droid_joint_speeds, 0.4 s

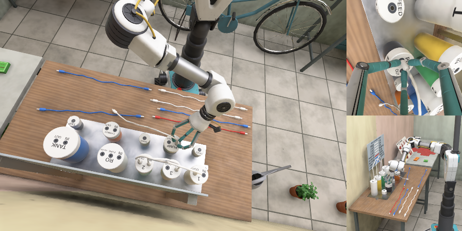R joints 98 32 -119 107 68 -85 135, 626 -211 126, 24 -41 -88, 51 -72 48, 19, tips 0 -15 199, 14 8 199, -14 8 199. Torso joints 368. Base. Camera 808 -358 909, -36 17 -92, 13 98 13

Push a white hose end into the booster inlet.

[0.01, 0.07, 0.09, -0.04, 0.13, 0.05, -0.06, 0.88, 0.000, -0.004, 0.000, 0.000, 0.000, 0.000, 0.000, 0.000, 0.000, 0.000, 0.000, 0.000, 0.000]
